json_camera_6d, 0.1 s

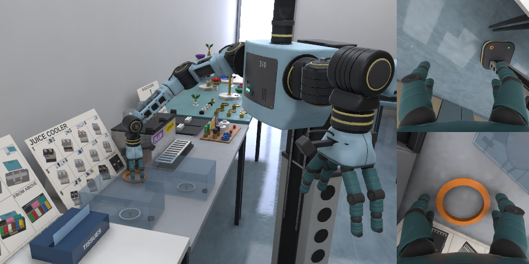R -267 177 1477, -1 94 33, 33 32 -89, 112, tips 18 -66 131, 19 66 131, -19 66 131, -19 -66 131. L 231 119 580, -1 94 33, -31 -32 90, 112, tips 19 66 131, 19 -66 131, -19 -66 131, -19 66 131. Base. Camera 677, 2 -94 -33
{"right": {"position": [-0.267, 0.177, 1.477], "rotation": [0.945, -0.101, 0.310, 0.326, 0.315, -0.891], "gripper": 0.112, "thumb": [0.018, -0.066, 0.131], "index": [0.019, 0.066, 0.131], "middle": [-0.019, 0.066, 0.131], "ring": [-0.019, -0.066, 0.131]}, "left": {"position": [0.231, 0.119, 0.580], "rotation": [-0.950, 0.090, -0.298, -0.311, -0.318, 0.896], "gripper": 0.112, "thumb": [0.019, 0.066, 0.131], "index": [0.019, -0.066, 0.131], "middle": [-0.019, -0.066, 0.131], "ring": [-0.019, 0.066, 0.131]}, "base": [0.000, 0.000, 0.000]}

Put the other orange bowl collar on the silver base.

{"right": {"position": [-0.267, 0.182, 1.478], "rotation": [0.946, -0.097, 0.311, 0.325, 0.317, -0.891], "gripper": 0.112, "thumb": [0.018, -0.066, 0.131], "index": [0.019, 0.065, 0.131], "middle": [-0.019, 0.065, 0.131], "ring": [-0.019, -0.065, 0.131]}, "left": {"position": [0.232, 0.119, 0.580], "rotation": [-0.950, 0.089, -0.299, -0.311, -0.319, 0.895], "gripper": 0.112, "thumb": [0.019, 0.066, 0.131], "index": [0.019, -0.066, 0.131], "middle": [-0.019, -0.066, 0.131], "ring": [-0.019, 0.066, 0.131]}, "base": [0.000, 0.000, 0.000]}
